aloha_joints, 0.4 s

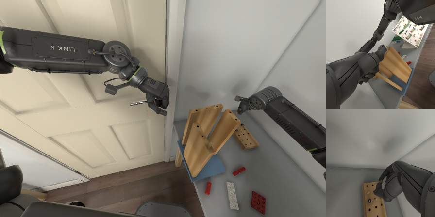R joints 51 54 -50 92 43 -73 54, 596 -342 926, -1 7 -100, 93 -37 -4, 0, tips 15 29 91, 16 46 92, 6 37 57, -8 35 50, -18 34 45. L joints 129 44 -124 116 -23 42 116, 394 44 1107, -3 -20 -98, 16 97 -20, 0, tips 61 -72 58, 17 -35 53, 4 -34 53, -8 -31 49, -18 -31 46. Torso joints 730. Base. Camera 132 8 1400, 68 8 -73, 12 -99 0
[2.250, 0.771, -2.160, 2.031, -0.405, 0.740, 2.033, 0.00, 0.061, -0.072, 0.058, 0.017, -0.035, 0.053, 0.004, -0.034, 0.053, -0.008, -0.031, 0.049, -0.018, -0.031, 0.046, 0.892, 0.949, -0.875, 1.614, 0.754, -1.269, 0.946, 0.00, 0.015, 0.029, 0.091, 0.016, 0.046, 0.092, 0.006, 0.037, 0.057, -0.008, 0.035, 0.050, -0.018, 0.034, 0.045, 0.730, 0.000, 0.000, 0.000]

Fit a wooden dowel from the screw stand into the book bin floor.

[2.252, 0.772, -2.160, 2.032, -0.405, 0.740, 2.034, 0.00, 0.062, -0.072, 0.058, 0.017, -0.035, 0.053, 0.004, -0.034, 0.053, -0.008, -0.031, 0.049, -0.018, -0.031, 0.046, 1.002, 0.899, -0.841, 1.702, 0.806, -1.220, 0.800, 0.00, 0.015, 0.034, 0.089, 0.016, 0.041, 0.090, 0.006, 0.037, 0.055, -0.008, 0.036, 0.048, -0.017, 0.034, 0.045, 0.729, 0.000, 0.000, 0.000]
